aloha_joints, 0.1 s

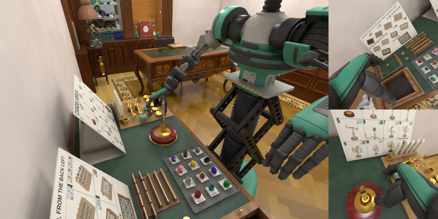R joints 29 35 -50 112 11 -84 102, 480 -110 114, 16 34 -93, 75 -65 -12, 58, tips 15 10 125, 24 83 125, 6 83 125, -10 39 63, -22 40 58. L joints 121 107 -108 123 77 -67 18, 395 430 315, 0 1 -100, -100 0 0, 96, tips 15 12 123, 21 -106 124, 4 -106 125, -13 -107 122, -28 -104 102. Torso joints 338. Base. Camera 734 544 579, -34 -77 -53, -91 41 0
[2.109, 1.869, -1.893, 2.145, 1.339, -1.163, 0.312, 1.00, 0.015, 0.012, 0.123, 0.021, -0.106, 0.124, 0.004, -0.106, 0.125, -0.013, -0.107, 0.122, -0.028, -0.104, 0.102, 0.506, 0.612, -0.866, 1.953, 0.189, -1.474, 1.775, 0.60, 0.015, 0.010, 0.125, 0.024, 0.083, 0.125, 0.006, 0.083, 0.125, -0.010, 0.039, 0.063, -0.022, 0.040, 0.058, 0.338, 0.000, 0.000, 0.000]

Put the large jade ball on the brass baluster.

[2.110, 1.870, -1.891, 2.145, 1.340, -1.164, 0.312, 1.00, 0.015, 0.012, 0.123, 0.021, -0.106, 0.124, 0.004, -0.106, 0.125, -0.013, -0.107, 0.122, -0.028, -0.104, 0.102, 0.463, 0.731, -0.822, 1.954, 0.181, -1.334, 1.802, 0.61, 0.015, 0.011, 0.125, 0.024, 0.083, 0.125, 0.006, 0.083, 0.125, -0.010, 0.040, 0.065, -0.022, 0.040, 0.059, 0.337, 0.000, 0.000, 0.000]
